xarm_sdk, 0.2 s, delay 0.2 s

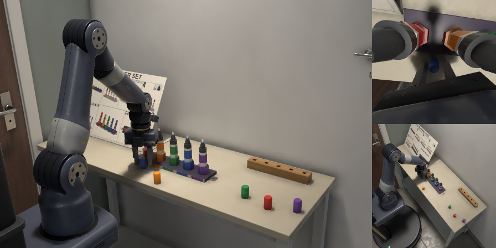R 434 44 24, -1 0 -100, 39 -92 -1, 39. Base. Camera -559 -887 693, 75 55 -37, 59 -81 -3
arm.set_servo_cartesian([433.5, 44.2, 23.7, -179.6, 0.6, 23.1])
arm.set_gripper_position(299)
base.move(0.0, 0.0, 0.0)

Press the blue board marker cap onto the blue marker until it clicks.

arm.set_servo_cartesian([433.6, 44.7, 24.0, -179.7, 0.5, 23.1])
arm.set_gripper_position(0)
base.move(0.0, 0.1, 0.0)
